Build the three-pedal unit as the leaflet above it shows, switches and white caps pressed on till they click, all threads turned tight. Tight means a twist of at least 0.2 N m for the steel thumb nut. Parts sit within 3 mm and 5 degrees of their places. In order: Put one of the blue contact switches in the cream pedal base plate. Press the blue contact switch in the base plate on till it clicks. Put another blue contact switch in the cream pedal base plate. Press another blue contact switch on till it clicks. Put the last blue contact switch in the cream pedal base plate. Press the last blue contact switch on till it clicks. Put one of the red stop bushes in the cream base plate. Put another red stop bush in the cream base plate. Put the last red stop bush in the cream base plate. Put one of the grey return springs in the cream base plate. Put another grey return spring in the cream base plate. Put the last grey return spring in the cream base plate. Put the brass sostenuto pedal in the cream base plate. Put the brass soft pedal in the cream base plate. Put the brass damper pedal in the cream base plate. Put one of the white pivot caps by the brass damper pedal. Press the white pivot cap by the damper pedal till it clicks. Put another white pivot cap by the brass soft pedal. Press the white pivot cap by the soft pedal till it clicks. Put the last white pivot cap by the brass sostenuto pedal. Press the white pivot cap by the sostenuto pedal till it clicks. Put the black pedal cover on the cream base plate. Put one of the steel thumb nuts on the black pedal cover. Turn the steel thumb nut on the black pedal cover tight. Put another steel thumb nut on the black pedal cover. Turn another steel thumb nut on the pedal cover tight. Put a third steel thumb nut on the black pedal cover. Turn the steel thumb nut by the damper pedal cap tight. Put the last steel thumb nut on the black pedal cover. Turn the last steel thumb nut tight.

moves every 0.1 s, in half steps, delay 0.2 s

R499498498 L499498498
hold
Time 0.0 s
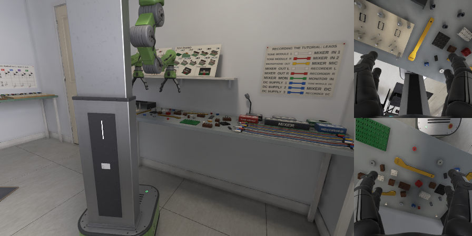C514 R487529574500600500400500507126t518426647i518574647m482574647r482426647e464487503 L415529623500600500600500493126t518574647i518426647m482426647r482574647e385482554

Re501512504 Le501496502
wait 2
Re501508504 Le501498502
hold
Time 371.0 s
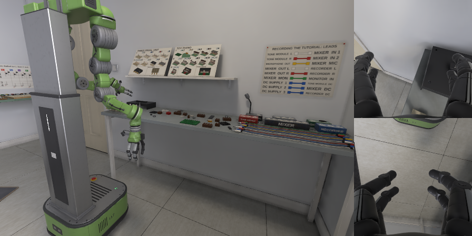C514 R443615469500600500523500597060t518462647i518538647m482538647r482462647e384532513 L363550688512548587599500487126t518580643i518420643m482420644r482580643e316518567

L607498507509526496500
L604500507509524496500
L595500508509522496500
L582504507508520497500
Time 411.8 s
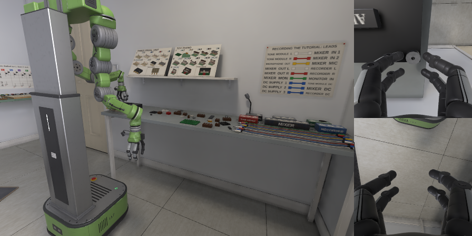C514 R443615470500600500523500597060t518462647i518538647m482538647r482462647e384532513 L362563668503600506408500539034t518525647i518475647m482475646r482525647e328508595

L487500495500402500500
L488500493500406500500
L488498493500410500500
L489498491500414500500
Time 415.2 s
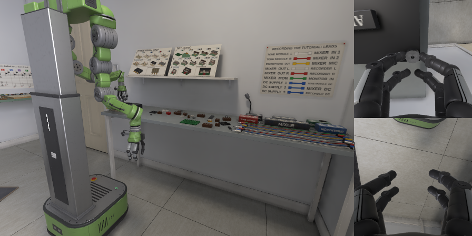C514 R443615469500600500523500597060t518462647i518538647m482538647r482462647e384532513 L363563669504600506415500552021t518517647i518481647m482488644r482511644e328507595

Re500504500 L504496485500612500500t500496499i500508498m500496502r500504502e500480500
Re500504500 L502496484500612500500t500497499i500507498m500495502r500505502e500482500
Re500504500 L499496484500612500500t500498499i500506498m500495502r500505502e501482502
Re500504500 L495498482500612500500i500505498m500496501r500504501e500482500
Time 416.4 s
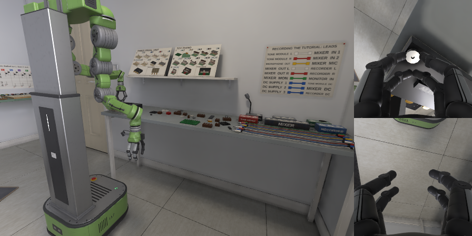C514 R443615469500600500523500597060t518462647i518538647m482538647r482462647e384533514 L361563660500600493600500500020t519517646i518481647m482493642r482506642e328496595

L485498506500608500500t500497499i500506498m500498501r500502501e501492502
L488498508500594500500t500499500i500501500m500502499r500499499e501498502
L493498504500558500500t500501500i500499500m500502499e500506500
Re500496500 L499498498500496500500i500498500m500501499r500500499e500514500
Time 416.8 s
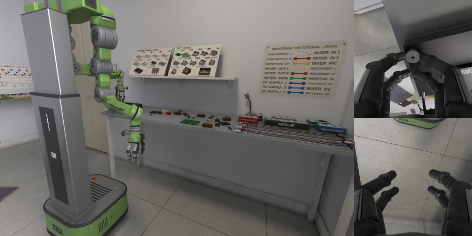C514 R443615470500600500523500597060t518462647i518538647m482538647r482462647e384533514 L358563661495600495569500428021t519518647i518481647m482489644r482509644e328493595

L504500492500440500500t500501499m500498499
L510498490501406502500t500502500i500498500m500497500r500503500
L513500491500394500500t500506500i500495500m500490502r500510502
L515498494500390500500i500496500m500488503r500512503
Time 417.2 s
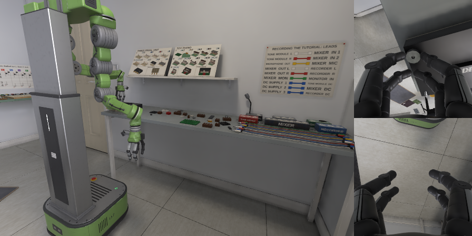C514 R443615469500600500523500597060t518462647i518538647m482538647r482462647e384533514 L358563661496600495578500438025t519520647i518479647m482490642r482509643e328496595

L515500497500388500500t500503500m500489503r500512503
L514498500500388500500m500493502r500508502
L512498504500390500500m500496501r500505501
L513498508500390500500m500497501
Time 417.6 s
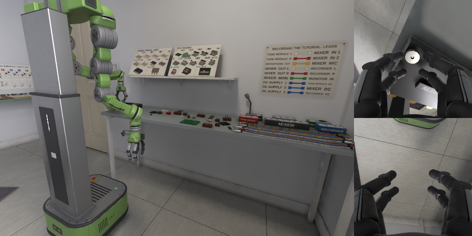C514 R443615470500600500523500597060t518462647i518538647m482538647r482462647e384533514 L362563660501600493599500515034t519525647i518475647m482479645r482521646e328500595

L511500509502390499500
L508500512502388499500
L505500514500388500500
L501498516500388500500
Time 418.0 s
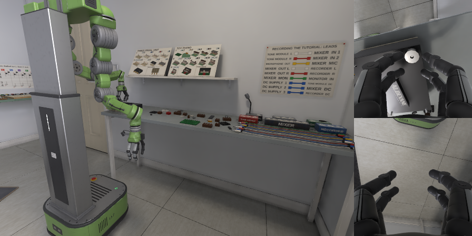C514 R443615470500600500523500597060t518462647i518538647m482538647r482462647e384533514 L365563663506600496557500582034t519525647i518475647m482475647r482524646e328504595

L497498514500390500500
L495498513500390500500
L492498513500388500500
L489498512500388500500
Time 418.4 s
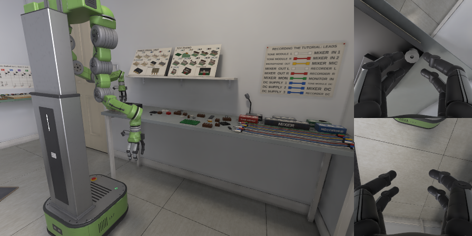C514 R443615470500600500523500597060t518462647i518538647m482538647r482462647e384533514 L365563666507600501478500597034t519525647i518475647m482475647r482524646e328507596

L487498509501390502500
L485500506501390502500
L482500502502388499500
L483498500502388499500
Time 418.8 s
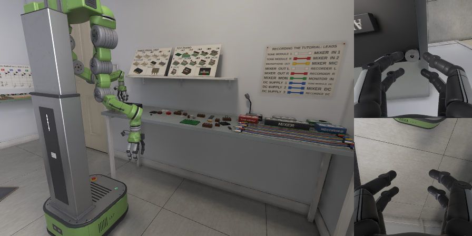C514 R443615469500600500523500597060t518462647i518538647m482538647r482462647e384533514 L363563669503600506413500550034t519525647i518475647m482475647r482524646e328509596

L483498497500388500500
L484498494500390500500
L484498491500390500500
L487500487500388500500
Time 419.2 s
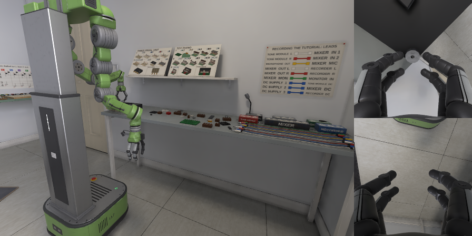C514 R443615469500600500523500597060t518462647i518538647m482538647r482462647e384533514 L359563669498600507405500470034t519525647i518475647m482475647r482524646e328511595

L490498485500388500500
L493500483500390500500
L496498483500396500500t500495500i500506500m500505500r500497501
L497498485500408500500r500496501
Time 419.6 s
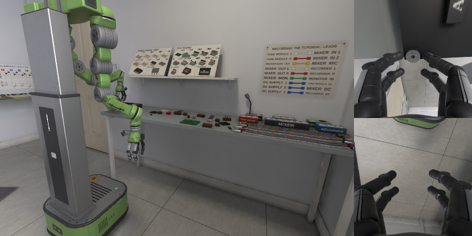C514 R443615470500600500523500597060t518462647i518538647m482538647r482462647e384533514 L357563666494600503458500409034t519525647i518475647m482475647r482524646e328512595

L499500488500430500500t500495500i500506499m500505500r500495500
L498500494500464500500i500502500m500502500r500497500
L499498496500488500500t500492497i500512496m500510496r500489496
L499498498t500482492i500526488m500525489r500475489
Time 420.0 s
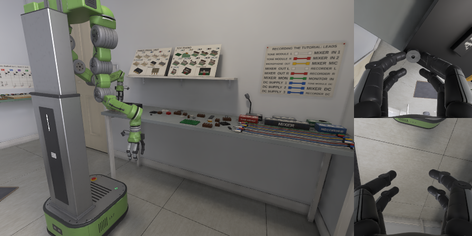C514 R443615469500600500523500597060t518462647i518538647m482538647r482462647e384533514 L356563664493600499517500401024t519520647i518480647m482480647r482520647e328513596

Lt500474487i500538479m500535481r500465481
L498498501500514500500t500478490i500533483m500523488r500477488
L499496506500546500500t500480492i500530486m500515493r500485493
L500496510500578500500t500482493i500527488m500512495r500488495
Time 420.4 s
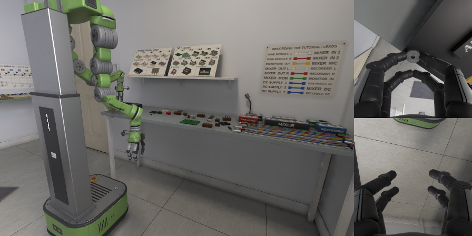C514 R443615470500600500523500597060t518462647i518538647m482538647r482462647e384533514 L356563664493600499518500402019t519517646i518483646m482495641r482505641e328513596

L502496513500600500500t499483494i500525490m500510496r500490496
L505496514499612498500t499486495i500522491m500507497r500493497
L506498513499618498500t499489496i500517494m500503499r500497499
L510498510502620499500t500492497i500513496m500499501r500501501
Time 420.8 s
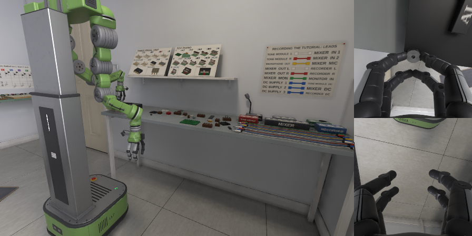C514 R443615470500600500523500597060t518462647i518538647m482538647r482462647e384533514 L357563667493600503458500409019t519518646i518483646m482494642r482506642e328512596

L513498508502618499500t500494498i500510497m500496502r500504502
Re500502500 L513498505500618500500t500496499i500508497m500494502r500506502e500486500
L514498503500618500500t500496499i500506498m500494502r500506502
L515498497500618500500t500497499i500505498m500494501r500506501
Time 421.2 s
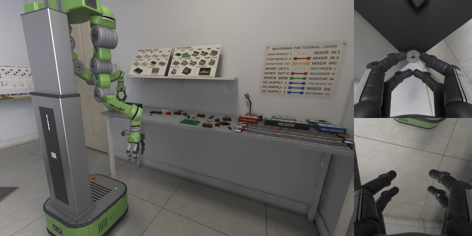C514 R443615469500600500523500597060t518462647i518538647m482538647r482462647e384533513 L360563669498600507403500474020t519518647i518482647m482492643r482508644e328511596

L515498494500620500500t500498499m500496501r500504501
L513498491500620500500t500497499i500507498m500498500r500502500
L510498486500618500500t500495498i500511496m500503499r500497499
L509498484500618500500t500491497i500516494m500509497r500491497
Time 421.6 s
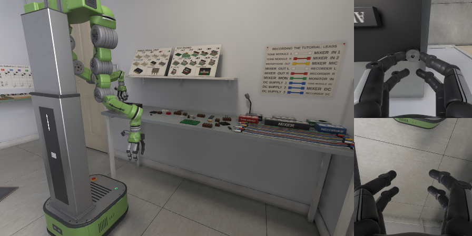C514 R443615469500600500523500597060t518462647i518538647m482538647r482462647e384533514 L363563669504600505419500558022t519518647i518481647m482486645r482515645e328509596

L505498482499618498500t500489496i500519493m500512496r500488496
L500498483499620498500m500509497r500491497
L496498483500620500500t500491497i500515494m500502499r500498499
L493496483500618500500t500494498i500512496m500498501r500502501
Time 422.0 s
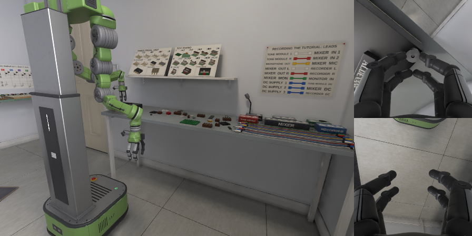C514 R443615469500600500523500597060t518462647i518538647m482538647r482462647e384533514 L365563665507600500493500600020t519517646i518481647m482493642r482507643e328507595

L490498485500618500500t500496499i500510497m500495502r500505502
Re500502500 L487498487500620500500t500497499i500508498m500494502r500506502e500476500
Re500504500 L483498490500620500500t500498499i500507498m500494502r500506502e500474500
Re500504500 L483498492500620500500i500506498e500476500
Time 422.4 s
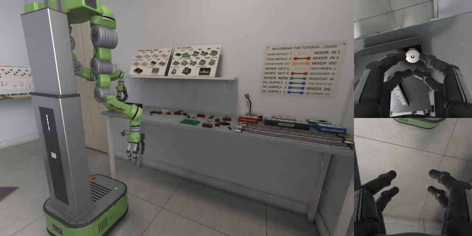C514 R443615469500600500523500597060t518462647i518538647m482538647r482462647e384533514 L364563661505600495572500569021t519517647i518481647m482491644r482509644e328504595

L481498496500618500500i500507498
L481498501500618500500t500495498i500511496m500503499r500497499
L482498505500620500500t500491497i500515494m500507497r500493497
L485498506500614500500t500495498i500509497m500504498r500496498
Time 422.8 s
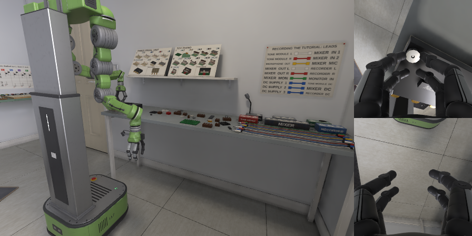C514 R443615469500600500523500597060t518462647i518538647m482538647r482462647e383533514 L360563660499600493599500488021t519518647i518481647m482486645r482514645e328499595

L487498506500600500500t500499500i500501500m500498501r500502501
L492498506500564500500t500501500i500498500m500494502r500506502
L499498498500498500500t500502500i500498500m500494502r500506502
L507498493500440500500t500502500i500498500m500495501r500505501
